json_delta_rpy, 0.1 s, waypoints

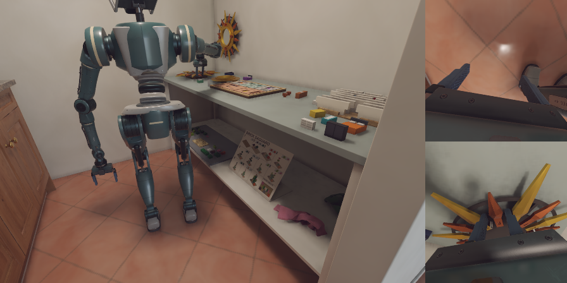R 656 -410 852, 39 0 -92, -3 100 -2, 39. L 96 375 295, -1 1 -100, 0 -100 -1, 110. Base. Camera -1156 -16 1084, 87 -23 -43, -27 -96 -3

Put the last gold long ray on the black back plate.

{"right": {"position": {"x": 0.0, "y": 0.2, "z": 26.9}, "rotation": {"roll": 0.0, "pitch": 0.1, "yaw": 0.0}}, "left": {"position": {"x": 0.0, "y": 0.0, "z": -0.1}}, "base": {"forward": 0.6, "left": 0.2, "turn_left": 0.0}}
